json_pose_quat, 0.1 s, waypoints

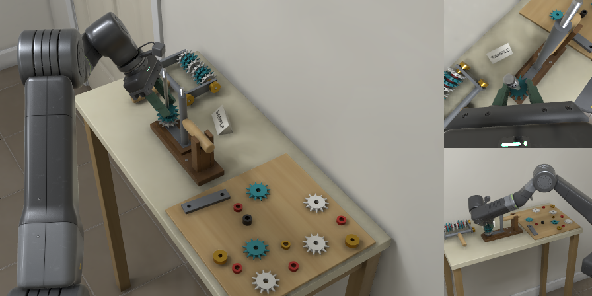R 675 289 85, 22 -50 -84, -91 -41 0, 37. Camera -207 -527 1102, 58 43 -70, 59 -80 0
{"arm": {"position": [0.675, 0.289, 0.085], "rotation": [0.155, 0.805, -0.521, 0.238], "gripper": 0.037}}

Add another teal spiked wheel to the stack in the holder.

{"arm": {"position": [0.674, 0.289, 0.085], "rotation": [0.154, 0.805, -0.521, 0.238], "gripper": 0.046}}
